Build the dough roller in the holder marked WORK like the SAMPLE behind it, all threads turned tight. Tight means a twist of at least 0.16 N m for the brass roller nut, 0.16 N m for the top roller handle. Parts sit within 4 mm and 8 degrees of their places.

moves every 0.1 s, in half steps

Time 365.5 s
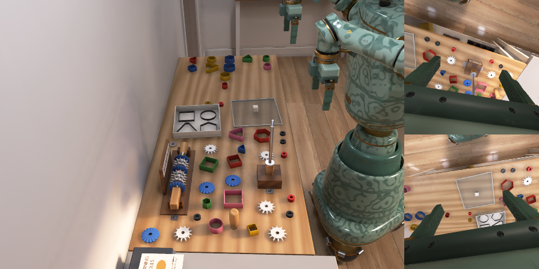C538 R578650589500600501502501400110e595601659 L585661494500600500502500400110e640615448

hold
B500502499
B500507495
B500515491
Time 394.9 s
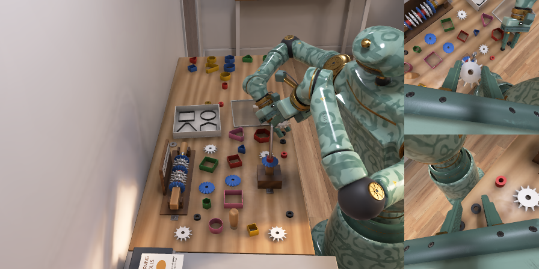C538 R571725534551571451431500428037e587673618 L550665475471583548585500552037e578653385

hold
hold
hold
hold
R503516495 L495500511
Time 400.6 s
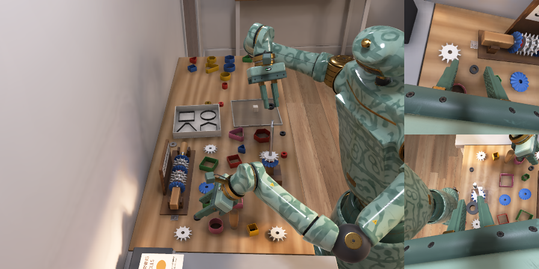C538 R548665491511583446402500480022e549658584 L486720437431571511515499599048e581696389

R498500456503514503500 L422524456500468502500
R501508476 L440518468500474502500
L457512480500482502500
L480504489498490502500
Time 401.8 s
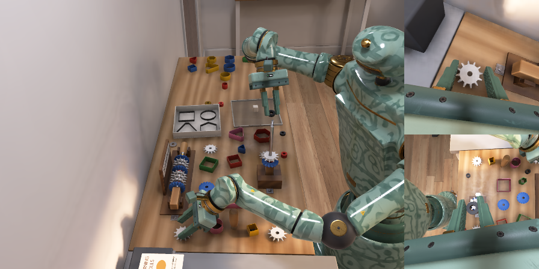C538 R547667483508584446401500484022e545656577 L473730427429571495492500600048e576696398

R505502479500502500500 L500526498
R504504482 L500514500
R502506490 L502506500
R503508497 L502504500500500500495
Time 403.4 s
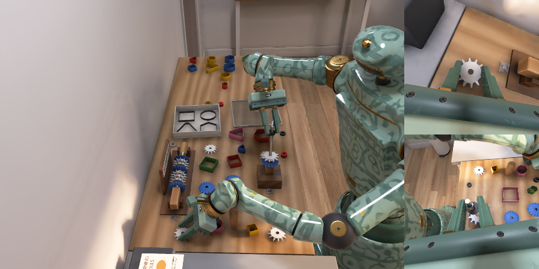C538 R548683480511571430401500485022e548675584 L473733427429571494492500600036e577698399

R500550500
R500560500
R500564500
R500562500
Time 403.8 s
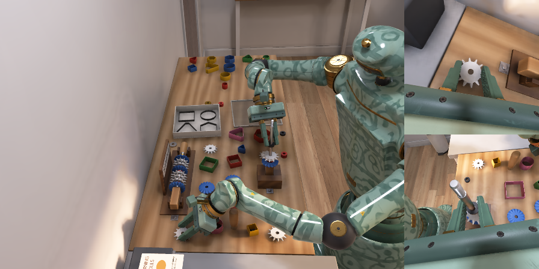C538 R548696480511571430401500485022e551681586 L473733427429571494492500600036e576698399

R500552500
R500538502
R500528500
R500520500500500500516
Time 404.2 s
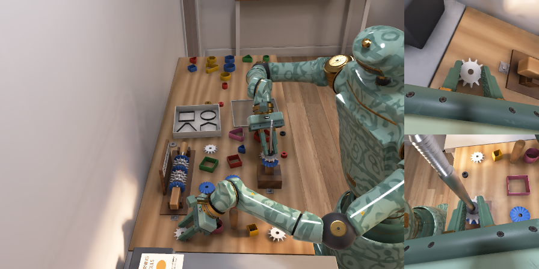C538 R548704480511571430401500485022e553685587 L473733427429571494492500600036e576698399

R500512500
R502506500
hold
hold
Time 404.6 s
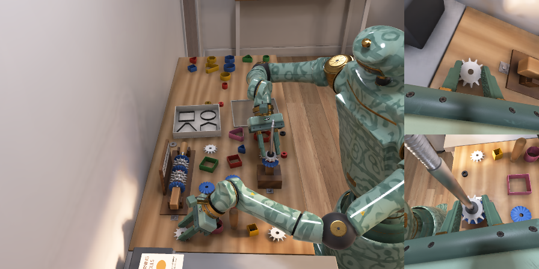C538 R548704480511571430401500485038e553686588 L473733427429571494492500600036e576698399

R500502500
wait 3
R498492516 L502482500
R496482536 L505460503500502500500
R498474561500496502500 L521436515500510498500
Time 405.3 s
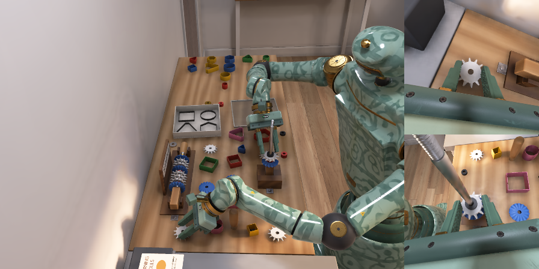C538 R547703484511571430401501485038e555685591 L473729427429571495493500600036e576697398

R504476581500492502500 L541428526501520496500
R520500591500482500500 L557430538499530494500
R536526592502474500500 L570436545499538494500
R546542595502468500500 L577440548499540494500
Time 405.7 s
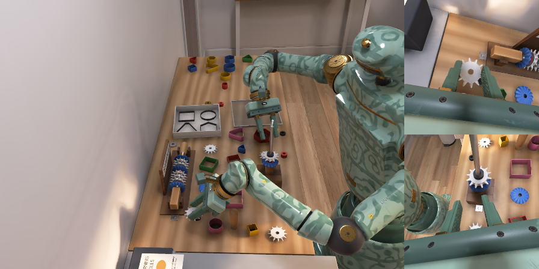C538 R551703502518571432404500474038e567681605 L484715435432573508512500599036e579693391

R551546594500466500500 L583440550497540493500
R551548594500466498500 L585438552498540491500
R550548595502466498500 L586436554498540491500
R550548595502466500500 L587436552497538493500
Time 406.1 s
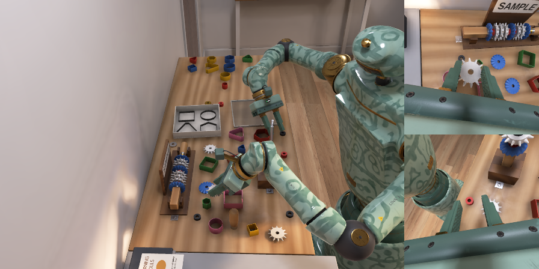C538 R561713522534571438413500451038e583675616 L501702446440576525540500592036e581687384

R551546594502466500500 L587436552497538493500
R548544589502468498500 L588436553497536493500
R541540581502472498500 L587436550495534493500
R533532563500478500500 L589436551495534495500
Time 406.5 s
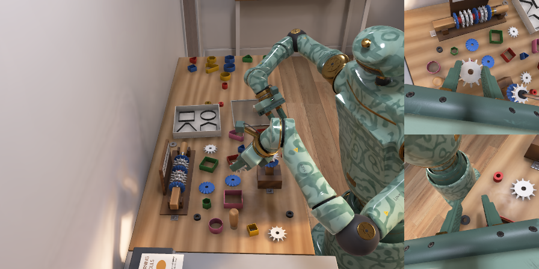C538 R571722540547571447425500434038e594667621 L519688457452579537561500579036e580678382

R523522544500484500500 L589434551497532495500
R513512523502490498500 L589434551497530495500
L585436548495528495500
L580440545495526495500
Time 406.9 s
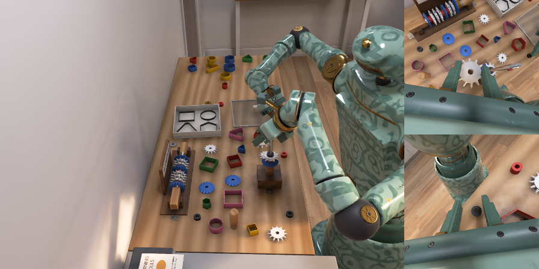C538 R574725546551570451431500428038e596665621 L537675467463581544577501564036e578665384

L575446542497524497500
L560458534498518498500
L542470524498512498500
L522484511
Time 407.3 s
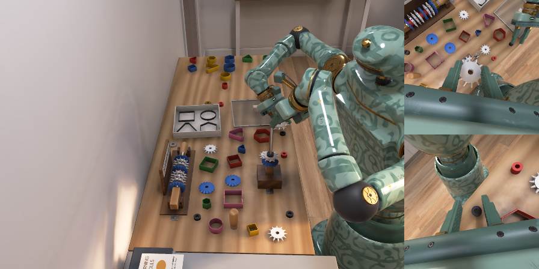C538 R574725546551571451431500428038e596665621 L549666474470583547585501553036e576656387

L507494504
hold
hold
R498516500 L495498511
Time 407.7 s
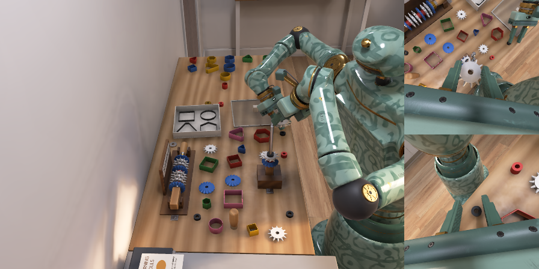C538 R574725546551571451431500428038e596665621 L550665475471583547585500552036e576655387

R497532497 L491498523502502500500
R498538498 L485500531
R498534498500500502500 L482502535
R500522498 L483504531
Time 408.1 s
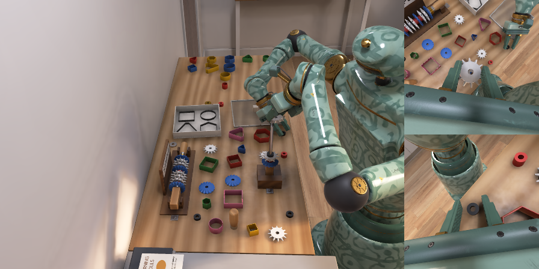C538 R573733545551571451431500428038e594669621 L546665482471583548586500552036e573655393

R500512500 L486506526
R500504500 L493508515
R502502500 L498510508
L500516502
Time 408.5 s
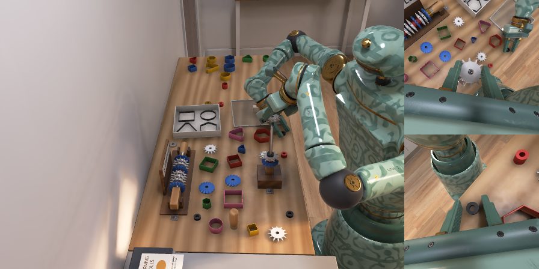C538 R573734546551571451431500428037e593669620 L545667485471583548586500552036e571656396

R502502500500500500463 L500522502
L500524502
R500502498 L499522504
L500522502e497522503
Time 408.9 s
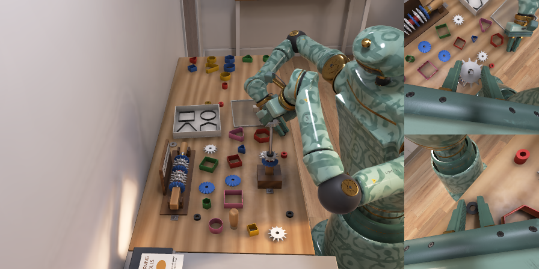C538 R573734546551571451431500428022e593669620 L544673485471583548586500552036e571660396

L500522500502500502500e498528500
L500522498513500507500
L503520495524500514500
L503520495524500514500
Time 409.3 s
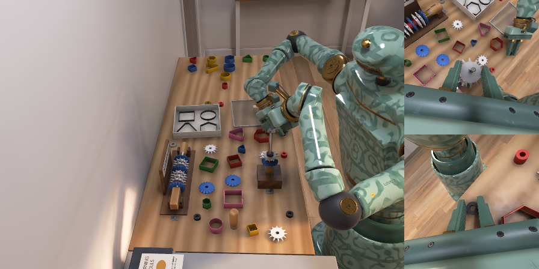C538 R573734546551571451431500428022e593669620 L545677484466575557586500552036e572671393

L503520497516500510500
L502526498
L502534500
L500544500502500500500
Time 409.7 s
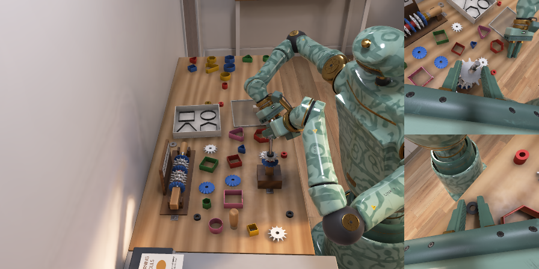C538 R573734545551571451431500428022e593669620 L545684484464571560586500552036e575681390

L500554500
L500558500
L500556500
L500546500
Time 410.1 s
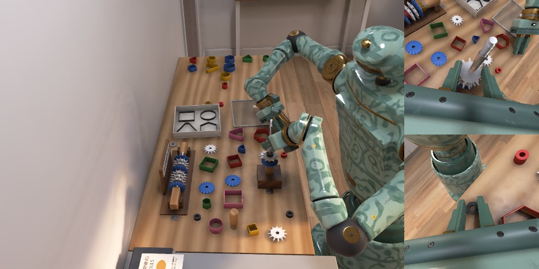C538 R573734545551571451431500428022e593669620 L545696484464570561586500552036e578691390

L502534500
L502524500
L500518500500500500534e509520504
L500512500
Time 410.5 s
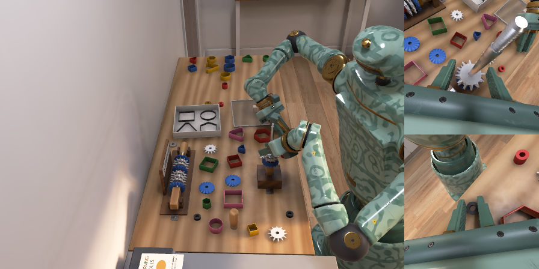C538 R573734545551571451431500428022e593669620 L545701484464570561586500552070e581696390

L500506500
hold
L500500500
hold
hold
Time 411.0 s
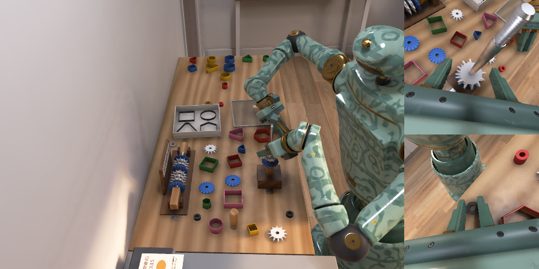C538 R573734545551571451431500428022e593669620 L545702484464570561586500552070e581698390

R500484500 L509490486
R501462496500502502500 L520480468500498500477
R495436485502506502500 L529472443
R488422471502510502500 L530478423498496500500
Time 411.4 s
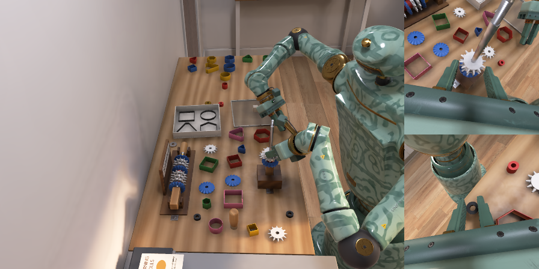C538 R572724543549572450429499430022e595667621 L549698475463570560585500553047e584695383

R478418452503514503500 L513502409497490497500
R471418438503520503500 L494528400495482497500
R466416431503522503500 L485544394493476494500e577514442
R466416431503522503500e442524477 L485548394493472494500
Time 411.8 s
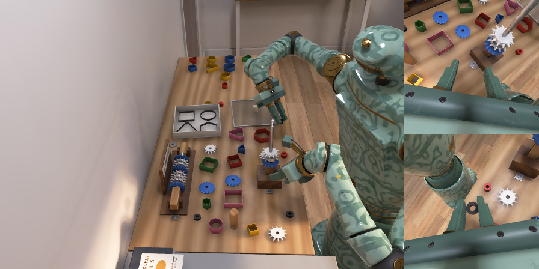C538 R566707531540575447420500440022e589670619 L548704454457574552577500564047e599694369

R466416431503522503500 L484546400492466492500
R466416431503524503500 L484544406492464492500
R466418431505524503500 L486542415492462490500
R466418433505522503500 L490542428492462490500
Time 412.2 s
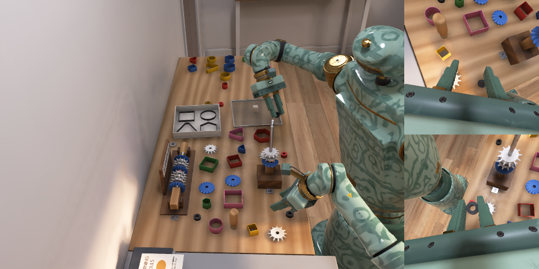C538 R558690516528578445411500455022e573673610 L546713435450579535557499582047e612694361

R466418433503522503500 L494546447494464490500
R468418433503522503500 L495550466494470490500
R468418433505522503500 L498544483495476493500
R468422433505522503500 L500532492497482495500
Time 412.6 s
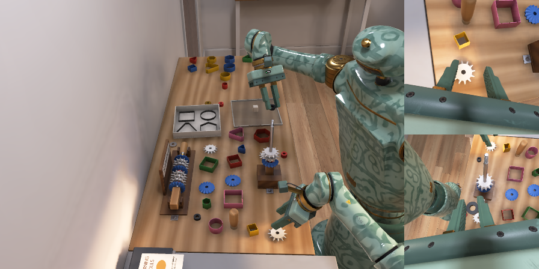C538 R551672502518581445405500469022e555668594 L545723428449583522539500592047e615696360

R475440431506522501500 L502516498
R483460431506522501500 L502504500
R491484441503518503500
R500502457502512502500
